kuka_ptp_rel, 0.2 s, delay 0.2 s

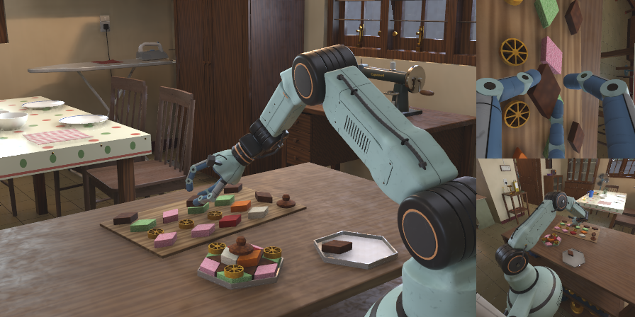R joints 120 58 74 75 50 -46, -267 -703 77, 34 -67 -66, -62 -69 37, 37, tips 0 -29 147, 17 10 144, -25 17 147. Torso joints 154. Base. Camera 846 243 551, -78 -57 -25, -59 81 -1

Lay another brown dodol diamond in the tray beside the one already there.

PTP_REL {A1 4.69, A2 -2.29, A3 5.98, A4 -2.33, A5 4.59, A6 -7.13}
GRIP(21.9)
